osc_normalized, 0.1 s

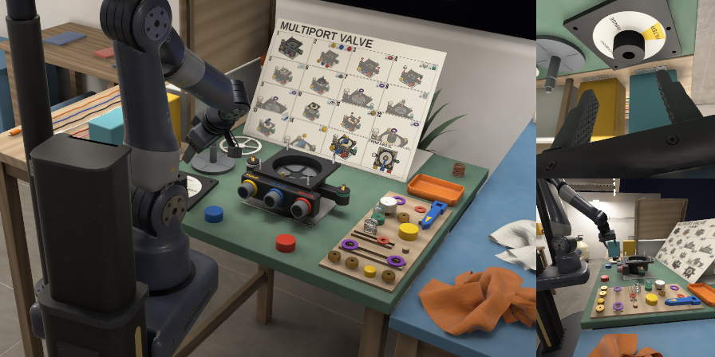R 361 40 150, 34 51 -79, -93 31 -20, 61. Base. Camera -967 -559 870, 84 27 -48, 32 -95 4

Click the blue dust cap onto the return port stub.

[0.022, -0.049, -0.065, 0.100, 0.045, -0.114, -0.10, 0.000, 0.000, 0.000]
